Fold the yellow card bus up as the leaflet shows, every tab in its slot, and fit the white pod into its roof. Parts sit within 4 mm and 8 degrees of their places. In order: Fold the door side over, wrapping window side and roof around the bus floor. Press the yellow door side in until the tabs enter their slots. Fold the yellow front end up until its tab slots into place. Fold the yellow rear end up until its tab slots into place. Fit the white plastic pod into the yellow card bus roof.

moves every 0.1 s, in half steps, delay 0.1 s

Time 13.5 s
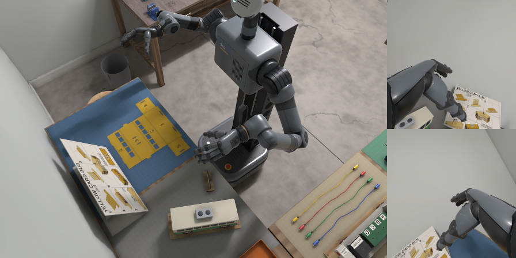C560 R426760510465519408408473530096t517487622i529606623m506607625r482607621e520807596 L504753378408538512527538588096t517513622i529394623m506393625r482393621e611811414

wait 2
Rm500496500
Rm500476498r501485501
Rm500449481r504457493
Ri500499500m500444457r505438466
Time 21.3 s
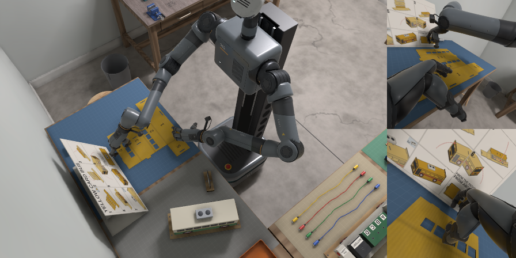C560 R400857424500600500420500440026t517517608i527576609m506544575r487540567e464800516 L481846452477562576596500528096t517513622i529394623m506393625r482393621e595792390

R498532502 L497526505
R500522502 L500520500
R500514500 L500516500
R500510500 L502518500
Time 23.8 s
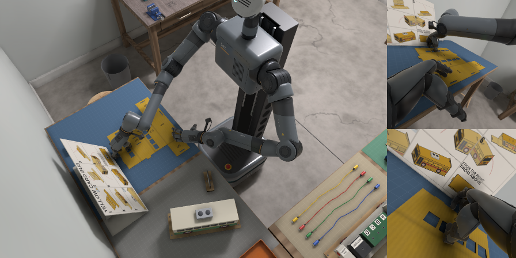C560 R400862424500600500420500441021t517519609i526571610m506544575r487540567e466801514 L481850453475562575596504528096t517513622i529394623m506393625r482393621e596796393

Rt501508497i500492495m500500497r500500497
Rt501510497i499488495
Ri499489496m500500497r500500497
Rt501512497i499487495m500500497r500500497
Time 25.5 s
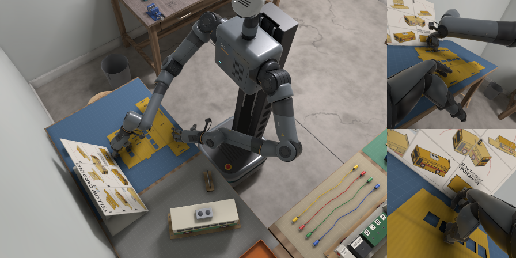C560 R400859425492600495420490441022t517520608i526572609m506545563r486543556e466804520 L480850452475562575596504528096t517513622i529394623m506393625r482394621e596796393

R510450511477500526500 Lr500499500
R512448512478500528500
R516448512478498530500 Lr500498500
R520450513478498530500e522526551
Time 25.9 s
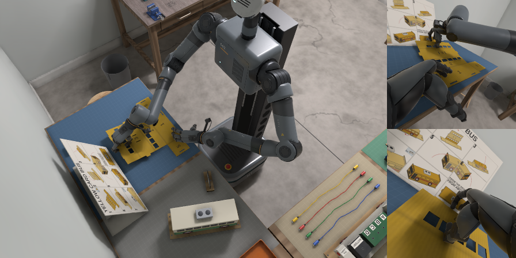C560 R401849426474595481423468444022t517520608i526572609m506545563r486543556e470811532 L480850452475562575596504528096t517513622i529394623m506393625r482394621e596796393

R523450517478498530500e525524549
R525452519478498530500e531526546
R529454520478498530500 Lr500497499
R531454522478498530500
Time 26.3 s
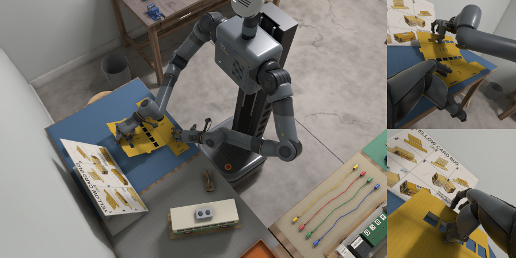C560 R405836430452580465435440453022t517520608i526572610m506545563r486543556e476816541 L480850453475562575596504528096t517513622i529394623m506393625r482394622e596796393

R534456523478498528500
R536458527478498530500e538520541 Lr500497499
R539462529478498530500e531512544 Lr500497499
R541466530480498529500e521506547 Lr500497499
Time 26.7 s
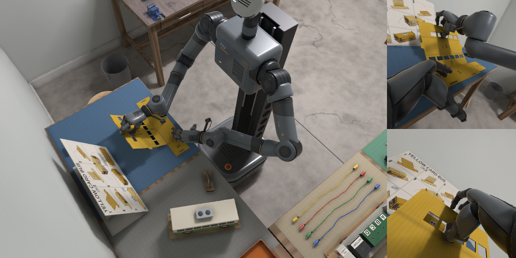C560 R412825435436561453451421464022t517520608i526572610m506545563r486543556e484821549 L480850453475562575596504528096t517513622i529394623m506393625r482394621e596796393

R543468534480498529500e511498549
R548472535480498529500e502492552 Lr500496499
R552474537480498529500e497488551
R554478540478498530500e497486549
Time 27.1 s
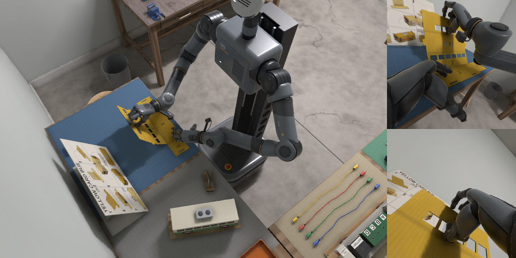C560 R422816442425537445470407478021t517520608i526572610m506545563r486543556e486820559 L481850453476562575596504528096t517513622i529394623m506393625r482393621e596796393

R557482544478498528500e500486544
R559488546480500529500e502488540
R559494546480500529500
R555500544480500529500
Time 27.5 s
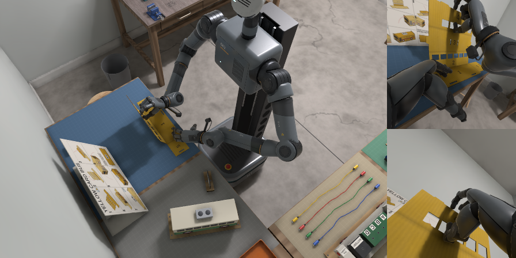C560 R435810451420510441492401494021t517520608i526572610m506545563r486543556e486817567 L481850453476562575596504528096t517513622i529394623m506393625r482393621e596796393

R551506543480500527500
R540510537483500523500
R526510526488500518500
R515510518492502511500 Lr500498500
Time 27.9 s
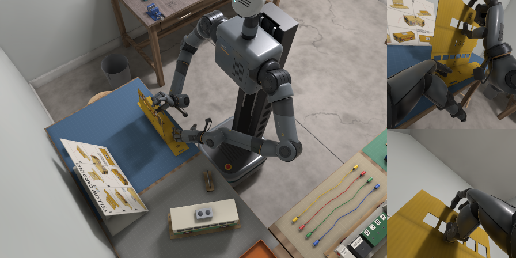C560 R445809457421490440508401507021t517521608i526572610m506545563r486543556e487817569 L481850453476561575596504528096t517513622i529394623m506393625r482392621e596796393

R508510513495502507500 Lr500499500
R506510511497500507500
R504510512497500507500
R501510510497502505500
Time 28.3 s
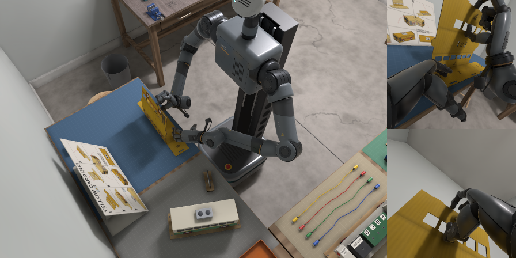C560 R448809460422481441515402512021t517521608i526572610m506545563r486543556e488817569 L481850453476562575596504528096t517513622i529394623m506393625r482392621e596796393

R501510510499502504500
R503510510499500504500
R503510510499500504500 Lr500500499
R499510506498502502500t500505499i499493498 Lr500500499
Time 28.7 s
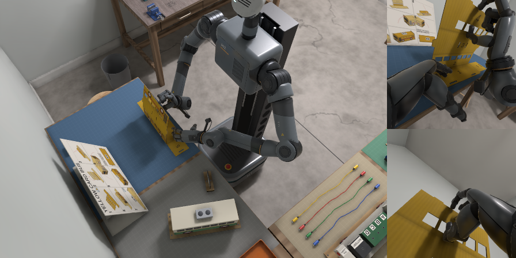C560 R450810462423477441518403514021t518521608i526572610m506545563r486543556e488817569 L481850453476562575596504528096t517513622i529394623m506393625r482392621e595796393

R495508505t501500500i500499500 Lr500501500
Rt500499500i500501500
R496504501t500492501i501508501m500499504r500499503
Rt499488505i501512505m500499507r500498506 Lr500500501
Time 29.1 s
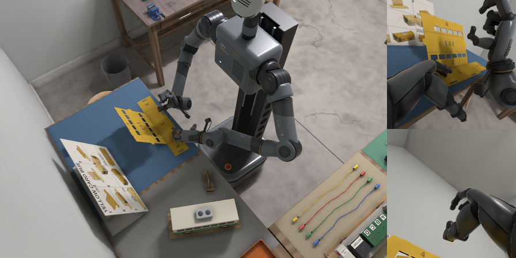C560 R450811463422476442519403515020t518521608i526572609m506545563r486543556e488817569 L480850453476562575596504528096t517513622i529394623m506393625r482393620e595796393

R499502496i501510506m500499509r500498508
Rm500500506r500498506 L501514496
Rt500497503m500500505r500500505
Rr500500503
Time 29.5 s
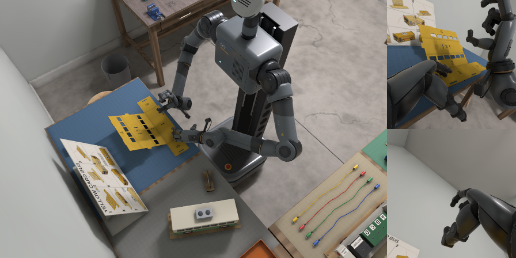C560 R450811462422476442519403514036t517510613i527583615m506543573r487540565e488817569 L480850453476562575596504528096t517513622i529394623m506393625r482393621e596796393

Lr500500501
R498500498
Ri500501501m500500501
Rt500496504i500506506m500501512
Rt499488508i501515509m500510532
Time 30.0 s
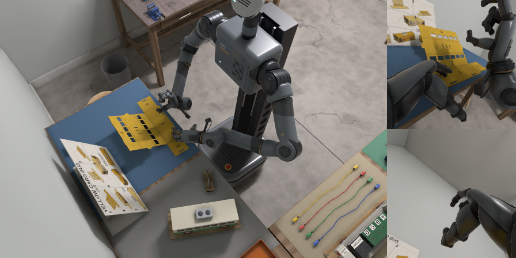C560 R450811462422476442519403514037t517510615i527584616m506543575r487540566e488817569 L480850453476562575596504528096t517513622i529394623m506393625r482393622e596796393

Rt500482507i501516507m500538546
R498502500t500482503i501513503m500560537 L502516498r500500499
Rm500554518
Ri500504499m500528502
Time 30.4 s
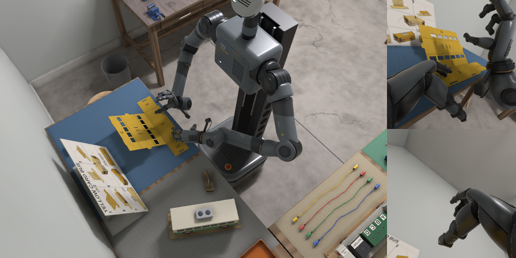C560 R450811463422476442519403514088t517490622i529603624m506587625r487540566e488817569 L480850453476562575596504528096t517513622i529394623m506393625r482393621e596796393

Ri500503499m500511499
hold
hold
Lr500501501
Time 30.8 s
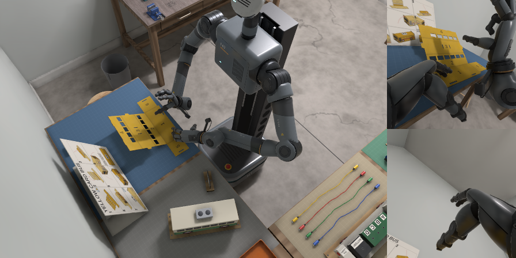C560 R450811463422476442519403514096t517487622i529606623m506607625r487540566e488817569 L480850453476562575596504528096t517513622i529394623m506393625r482393621e596796393

hold
hold
hold
hold
hold
Lr500501500
hold
hold
hold
hold
hold
Lr500502501
hold
hold
hold
Lr500502501
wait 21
R492498489503500495500
R487492480507498491500
R479484467512496482500
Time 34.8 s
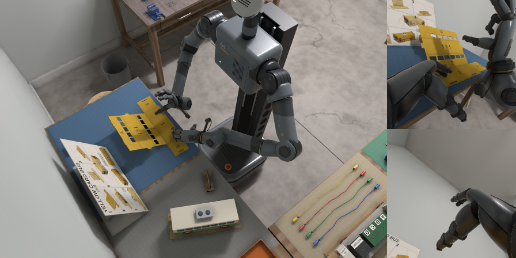C560 R449810461422479442517402513096t517487622i529606623m506607624r487540566e488817569 L480850453476562575596504528096t517513622i529394623m506393625r482393621e596796393

R473478455517496475500
R468476448520496471500e503506492
R466474444522496470500e506510485
R466472444522496469500
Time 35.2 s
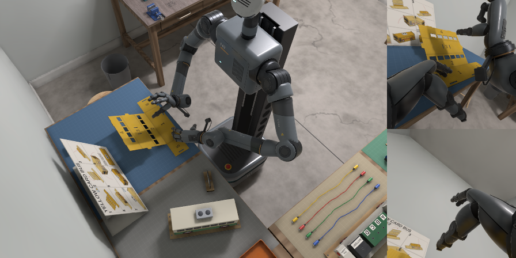C560 R443806451421501438498400501096t517487622i529606623m506607624r487540566e488818567 L480850453476562575596504528096t517513622i529394623m506393625r482393621e596796393

R466472444522496469500
R465472442522494469500
R465472442520494471500
R463470443520496471500
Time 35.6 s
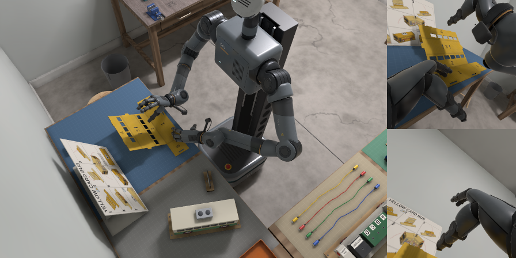C560 R436802439426528438475404485096t517487622i529606623m506607624r487540566e491822558 L480850453476562575596504528096t517513622i529394623m506393625r482393621e596796393

R463470443520496469500e516516417
R463472441520496469500e488500419
R459478439520496471500 Lr500502501
R451496439522496470500
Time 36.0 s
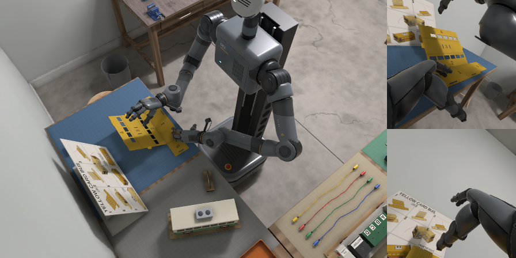C560 R428797427438553442455415471096t517487622i529606623m506607624r487540566e488823540 L480850453476562575596504528096t517513622i529394623m506393625r482393621e596796393

R442514438520496471500
R442524448517496475500
R447528459512498482500
R451530467510500484500
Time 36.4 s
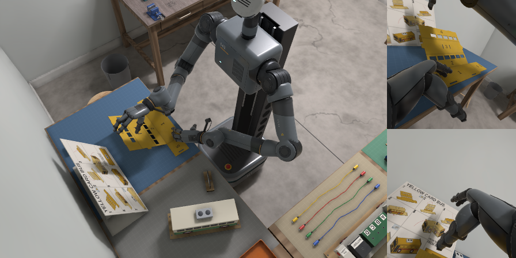C560 R417800416451570448441430460096t517487622i529606623m506607624r487540566e478816529 L480850453476562575596504528096t517513622i529394623m506393625r482393621e596796393

R453532469508500485500
R455534468508498487500
R457536470508498487500
R459536472508500487500
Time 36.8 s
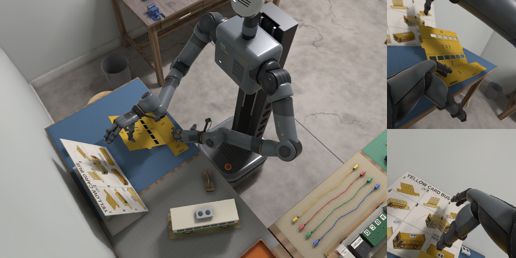C560 R407808409461579453434440455096t517487622i529606623m506607624r487540566e474811522 L480850453475562575596504528096t517513622i529394623m506393625r482393621e596796393

R459542472508500487500
R464566475508500487500
R470590478510500484500e487480480
R482586487512500484500e486482486 Lr500501500
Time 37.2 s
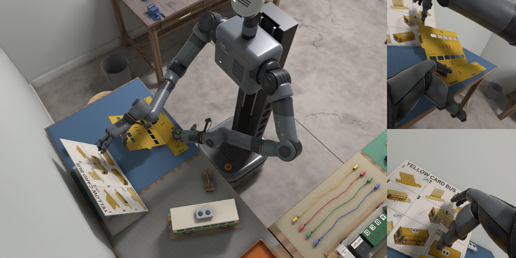C560 R401819405468585457429449452096t517487622i529606623m506607624r487540566e471806516 L480850453475562575596504528096t517513622i529394623m506393625r482393621e596796393

R490562498512500484500
R505522503513500480500
R511486508515500478500
R522462515517500475500
